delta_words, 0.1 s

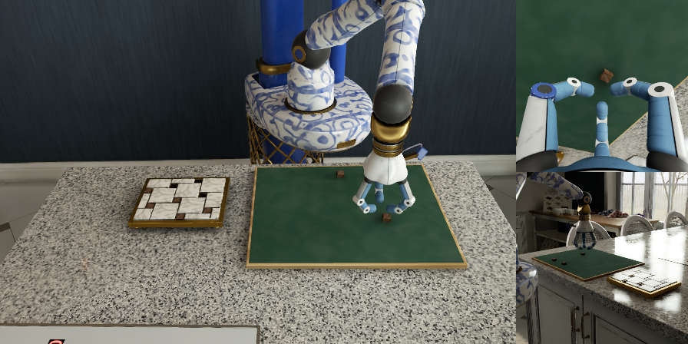R 235 647 785, 1 100 0, -11 0 -99, 26, tips 0 -21 132, 19 10 133, -18 10 133. Base. Camera 694, -3 56 82, 100 5 0

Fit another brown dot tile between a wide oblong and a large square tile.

R right 15 down 11 near 2 tipaway 0 open 1i500500500m500500500 B500500500
